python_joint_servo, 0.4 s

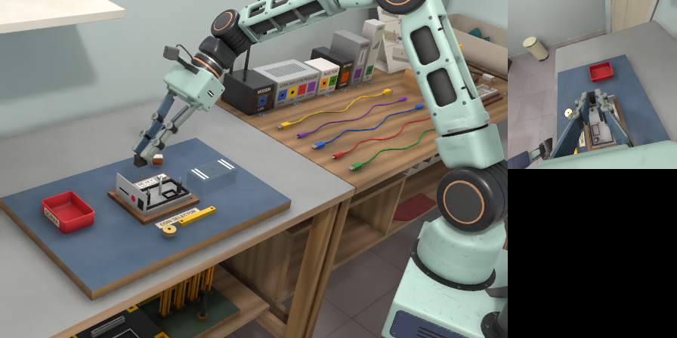R joints 24 36 17 90 41 55 75, 623 71 159, 23 65 -73, 94 -34 0, 14. Torso joints 285. Camera 83 977 757, 29 -81 -50, -90 -41 15
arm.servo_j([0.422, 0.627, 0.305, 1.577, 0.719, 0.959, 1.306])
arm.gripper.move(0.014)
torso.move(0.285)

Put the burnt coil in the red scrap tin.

arm.servo_j([0.253, 0.771, 0.297, 1.412, 0.705, 0.861, 1.420])
arm.gripper.move(0.009)
